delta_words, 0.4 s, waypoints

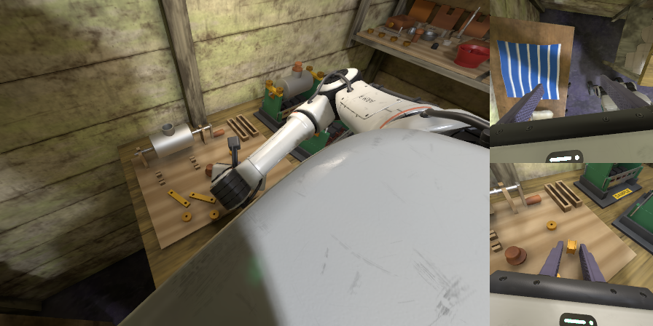R 4 494 398, 12 66 74, 99 0 -16, 37. L -561 233 -88, 0 100 0, 69 0 72, 128. Base. Head -46 50. Camera 528, 0 77 64, 100 0 0

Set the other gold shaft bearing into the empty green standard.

R right 1 up 5 away 5 tipnear 24 tipleft 4 L right 0 B500500500
